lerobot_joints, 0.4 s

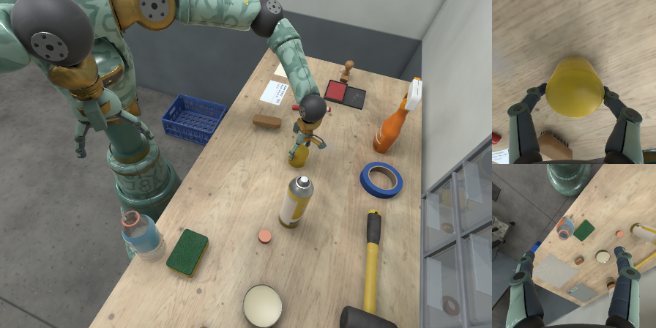R joints 109 13 -86 91 107 -98 -10, 356 40 345, 0 0 -100, 0 100 0, 83, tips 0 -50 96, 0 49 97. L joints 15 80 -41 81 -97 61 -73, 281 467 38, 0 0 -100, 32 -95 0, 54, tips 0 33 97, 0 -32 97. Torso joints 529. Camera 671 103 662, -53 26 -81, 39 92 4
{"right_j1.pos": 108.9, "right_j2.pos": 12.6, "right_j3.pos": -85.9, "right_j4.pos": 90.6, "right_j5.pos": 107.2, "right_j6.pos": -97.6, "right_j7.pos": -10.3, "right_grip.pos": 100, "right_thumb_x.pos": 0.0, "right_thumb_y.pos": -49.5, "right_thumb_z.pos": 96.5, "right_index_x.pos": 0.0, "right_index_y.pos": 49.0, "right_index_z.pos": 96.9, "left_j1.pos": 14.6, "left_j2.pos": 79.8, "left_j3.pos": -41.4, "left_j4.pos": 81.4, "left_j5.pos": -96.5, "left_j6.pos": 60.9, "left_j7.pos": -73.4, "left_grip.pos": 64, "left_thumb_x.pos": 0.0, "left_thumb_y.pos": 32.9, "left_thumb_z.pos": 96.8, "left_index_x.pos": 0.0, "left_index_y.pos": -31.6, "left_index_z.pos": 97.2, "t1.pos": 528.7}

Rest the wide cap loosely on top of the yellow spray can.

{"right_j1.pos": 108.9, "right_j2.pos": 12.6, "right_j3.pos": -85.9, "right_j4.pos": 90.6, "right_j5.pos": 107.2, "right_j6.pos": -97.6, "right_j7.pos": -10.3, "right_grip.pos": 100, "right_thumb_x.pos": 0.0, "right_thumb_y.pos": -49.5, "right_thumb_z.pos": 96.5, "right_index_x.pos": 0.0, "right_index_y.pos": 49.0, "right_index_z.pos": 96.9, "left_j1.pos": 14.7, "left_j2.pos": 79.7, "left_j3.pos": -41.4, "left_j4.pos": 81.3, "left_j5.pos": -96.6, "left_j6.pos": 61.0, "left_j7.pos": -73.4, "left_grip.pos": 42, "left_thumb_x.pos": 0.0, "left_thumb_y.pos": 13.8, "left_thumb_z.pos": 94.7, "left_index_x.pos": 0.0, "left_index_y.pos": -2.8, "left_index_z.pos": 90.1, "t1.pos": 528.7}
